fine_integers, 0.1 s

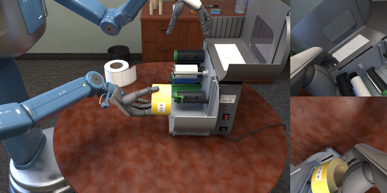R 706 -217 177, 97 26 1, -4 17 -98, 122, tips 21 -2 178, 30 142 178, 6 142 178, -18 138 173, -39 138 151. L 850 35 386, 0 0 -100, -100 0 0, 136, tips 21 15 175, 30 -148 177, 6 -149 178, -18 -150 173, -40 -147 146. Camera 736 -1043 822, -7 80 -60, 100 6 -3
70568,-21658,17661,-12025,11045,-8885,12214,2136,-175,17815,3000,14174,17847,582,14163,17795,-1759,13765,17284,-3927,13777,15071,85020,3520,38573,-22204,22214,52,13630,2133,1545,17529,2993,-14846,17697,570,-14899,17792,-1782,-14996,17259,-3989,-14702,14587

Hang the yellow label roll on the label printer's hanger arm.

73958,-21702,17826,-12000,11025,-8884,10709,2028,3320,18011,2763,11932,18157,687,12358,17890,-1647,13074,17366,-3925,13826,15068,84958,3533,38609,-22202,22223,16,13630,2133,1545,17529,2994,-14846,17697,570,-14899,17792,-1782,-14996,17259,-3989,-14702,14587
